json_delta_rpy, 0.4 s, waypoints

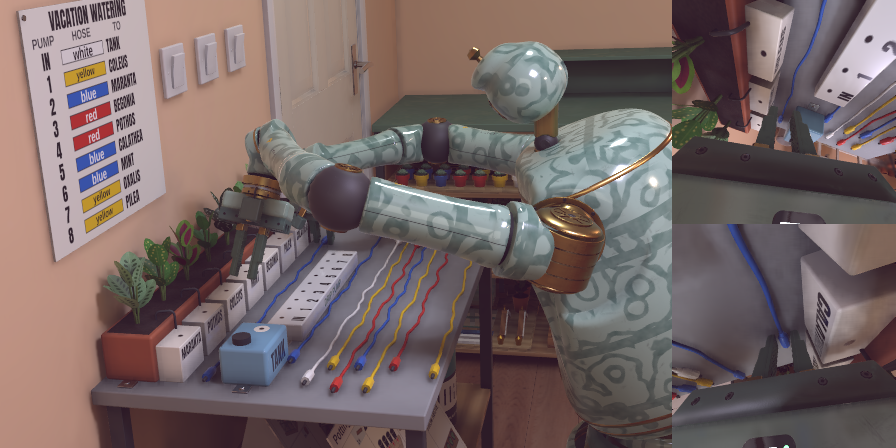R 665 -293 18, 10 -50 -86, 99 0 12, 19. L 663 173 112, 15 45 -88, -98 -1 -17, 19. Base. Camera 106 1557 632, 26 -92 -29, -96 -26 -6

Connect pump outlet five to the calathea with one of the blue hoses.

{"right": {"position": {"x": -2.0, "y": -5.0, "z": 2.2}, "rotation": {"roll": 0.0, "pitch": 0.1, "yaw": -0.7}, "grip": 0.00}, "left": {"position": {"x": 0.0, "y": 0.0, "z": -0.1}}, "base": {"forward": 0.1, "left": 0.0, "turn_left": 0.0}}
